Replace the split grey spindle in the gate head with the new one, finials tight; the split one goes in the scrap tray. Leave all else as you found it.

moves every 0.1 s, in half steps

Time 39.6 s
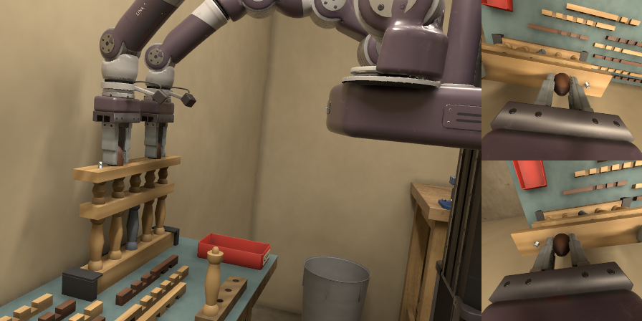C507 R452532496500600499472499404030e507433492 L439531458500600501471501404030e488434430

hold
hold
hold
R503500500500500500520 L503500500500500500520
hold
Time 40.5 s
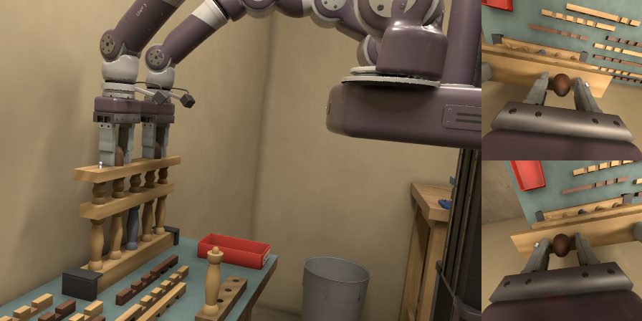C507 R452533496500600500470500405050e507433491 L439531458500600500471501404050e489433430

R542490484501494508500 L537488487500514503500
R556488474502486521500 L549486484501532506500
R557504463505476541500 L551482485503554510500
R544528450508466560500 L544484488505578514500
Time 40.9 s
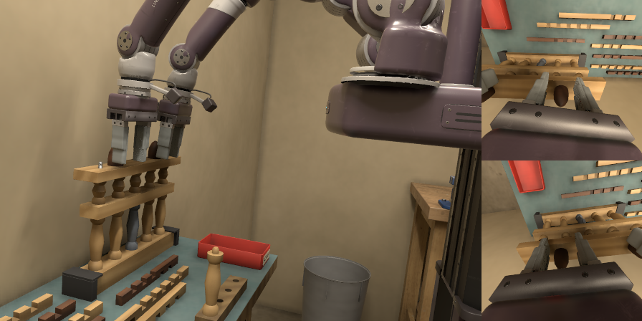C507 R462532491484599501479498402050e515421488 L448529456496600502451500413050e494424429

R521552444508464573500 L531498488506590522500
R501570444509470576500 L519514487505588534500e518472489
R492566450505478564500 L512522487506570536500e512482491
R492546470502488541500 L507520490505544531500
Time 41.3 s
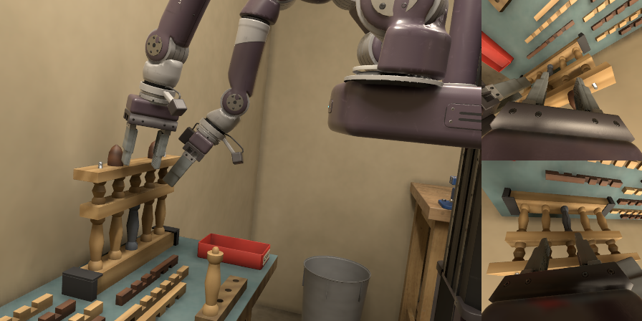C507 R465543482443582499500499400050e517432482 L453530453481598511413489452050e498418426

R492528484499496524500 L503514492505524524500
R494522491499498519500 L505512496503518520500
R494524491498498516500 L506514495503516520500
R494522491499498514500 L506514495503516520500
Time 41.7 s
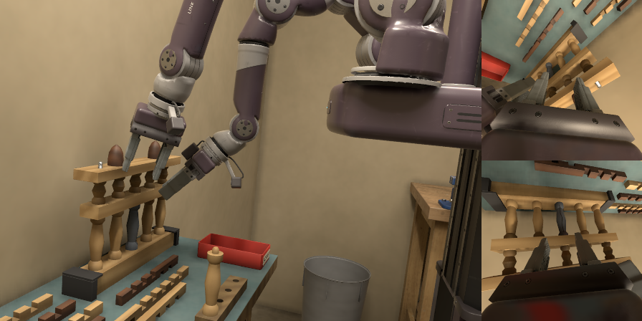C507 R463550478428569496504499400050e515442481 L453535452467592520408473470050e500420425

R494522491499498514500 L505514494503516520500
R493526490500498517495 L504518495505518524500
R482544491500504527500 L499532492504530545500
R472564497498508536500 L493548485502544568500
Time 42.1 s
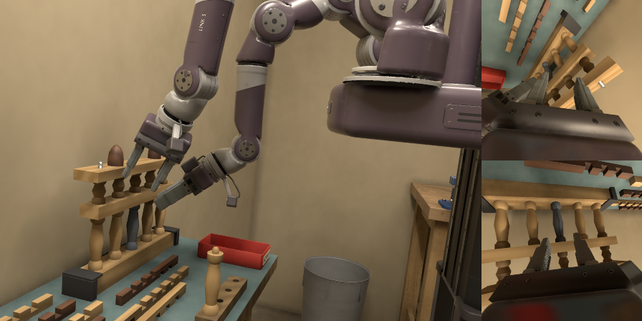C507 R460557476419558496504500400045e514455479 L453540451451583528413454484050e499426425

R476560499499508532500 L486552485497546582500
R484542501499506522500 L481546489493540587500
R492520501499504512500 L478538496496530584500
L476528502498522573500
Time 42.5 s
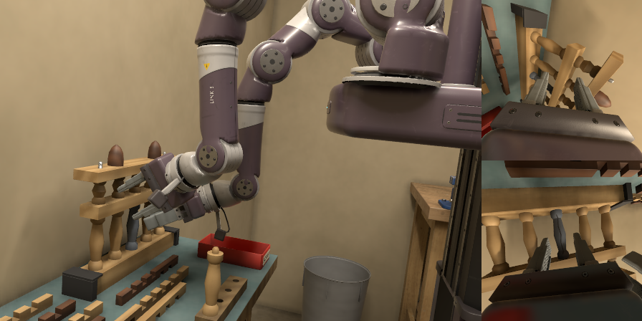C507 R455566476410544500500499400045e515473478 L449549449423546544452413508050e495454423

L482518504500516557500
L488510503500510537500e576582451
L494504501500504520500
L501494498
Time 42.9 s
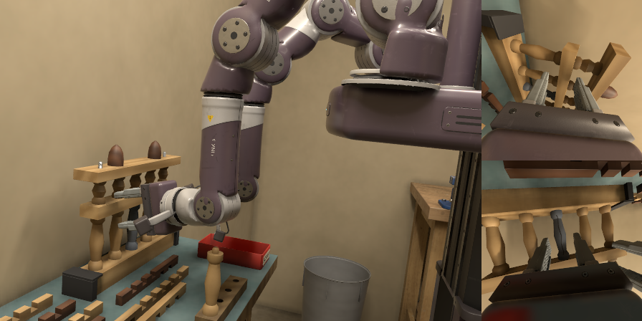C507 R455567476410544500500499400045e515473477 L445553449417522551481403511050e503472416

hold
hold
L499500502
hold
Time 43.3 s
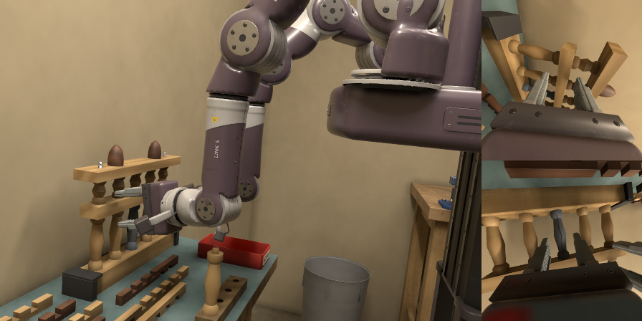C507 R455567476410544500500499400045e515473477 L445552449417522551481402511050e504472416

hold
R502498501 L502498501
hold
hold
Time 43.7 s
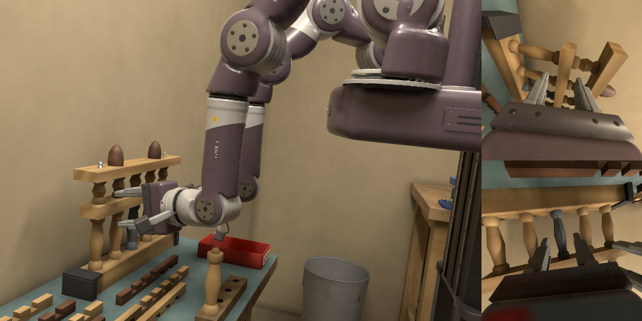C507 R455567477410544500500499400045e515473478 L445552450417522551481402511050e504472416

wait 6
L503498500
hold
hold
hold
R494502501 L492498504502500504500
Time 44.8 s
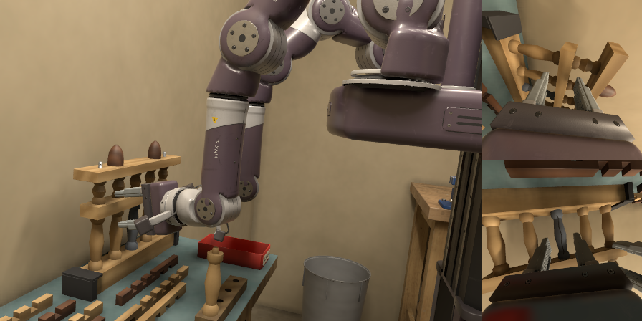C507 R455567477410544500500499400045e515473478 L445552450416521551481402511050e504472416

R486506502 L479500512504500508500
R476510502502500501500 L466502520508500513500
R466510502 L457500525511500518500
R462514504 L459500525511500518500
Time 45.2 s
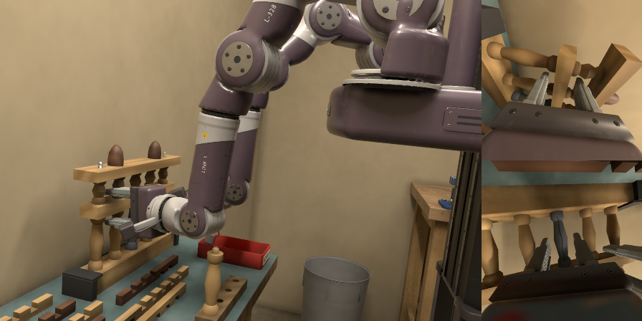C507 R449569477410543500500500400045e514476478 L437553454415509552492400504050e503480417

R464512506 L466498522510500517500
R473510503 L478496516508500513500
R484506501 L487496511504500508500
R494502501 L496498505502500504500
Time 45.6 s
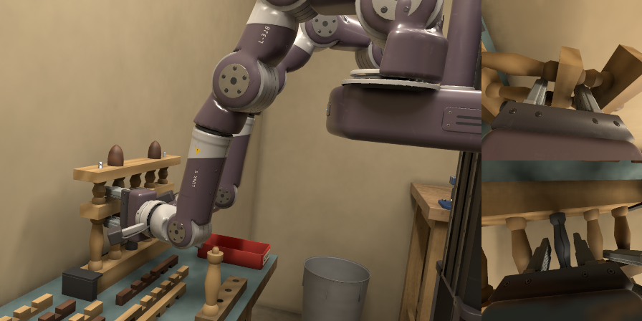C507 R443572478410543500500500400045e513480479 L432553457414500552500400500050e503488417

hold
hold
R501496498500500500460 L503498500500500500460
R501498498500500500460 L503498500500500500460
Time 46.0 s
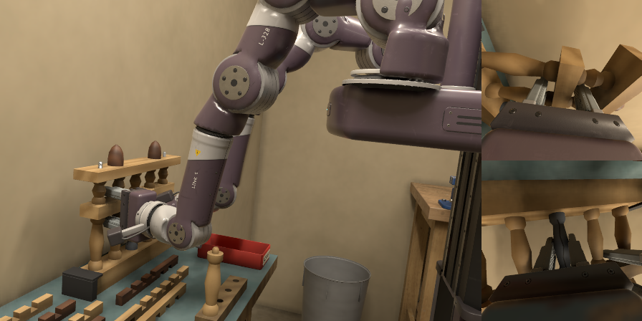C507 R443572478410544500500500400027e513480479 L432553457414499552501400500036e503489417

R503498500500500500472 L502498501500500500460
L502498501500500500472
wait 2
L503496500503500500500
L503492500
L503484500506500499500
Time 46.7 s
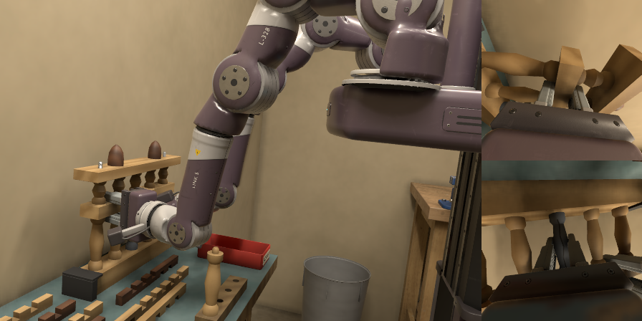C507 R443572478410544500500500400027e513480479 L432553457414500552500400500028e503488417

L502476501
R502492501 L502470501
R502484501 L503468500506500499500
R503480500 L501470498
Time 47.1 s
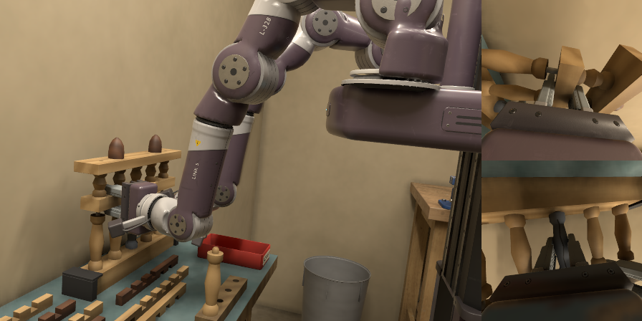C507 R443570478410544500500500400027e513479479 L432548457414499552500400499028e503484418

R504482501 L502476501
R513488499
R526496499 L502492501506500499500
R549500501500502497500 L501494498506500499500
